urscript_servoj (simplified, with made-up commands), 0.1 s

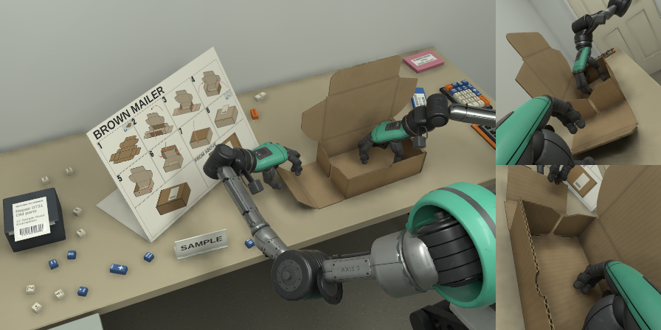R joints 58 36 -64 100 50 -59 16, 524 -31 17, 0 1 -100, 74 67 0, 60, tips 15 9 124, 24 84 125, 6 83 125, -10 40 66, -21 39 59. L joints 43 36 -15 67 100 -90 -76, 542 239 62, 1 -42 -91, -16 90 -41, 40, tips 15 -19 124, 24 -74 125, 6 -75 125, -10 -40 66, -21 -39 60. Torso joints 232. Base. Camera -315 752 1089, 64 -31 -70, -43 -90 0
right: servoj([1.0156, 0.6219, -1.1225, 1.7453, 0.8707, -1.0311, 0.2793])
right: rq_move(97)
right: set_thumb([0.015, 0.009, 0.124])
right: set_index([0.024, 0.084, 0.125])
right: set_middle([0.006, 0.083, 0.125])
right: set_ring([-0.010, 0.040, 0.066])
right: set_little([-0.021, 0.039, 0.059])
left: servoj([0.7587, 0.6269, -0.2644, 1.1674, 1.7367, -1.5689, -1.3343])
left: rq_move(148)
left: set_thumb([0.015, -0.019, 0.124])
left: set_index([0.024, -0.074, 0.125])
left: set_middle([0.006, -0.075, 0.125])
left: set_ring([-0.010, -0.040, 0.066])
left: set_little([-0.021, -0.039, 0.060])
set_torso([0.232])
set_base([0.000, 0.000, 0.0000])

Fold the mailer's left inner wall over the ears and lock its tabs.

right: servoj([1.0055, 0.6112, -1.1331, 1.7172, 0.8651, -1.0202, 0.2695])
right: rq_move(95)
right: set_thumb([0.015, 0.010, 0.124])
right: set_middle([0.006, 0.084, 0.125])
right: set_ring([-0.010, 0.040, 0.065])
left: servoj([0.7653, 0.6076, -0.2639, 1.1148, 1.7454, -1.5759, -1.3724])
left: rq_move(147)
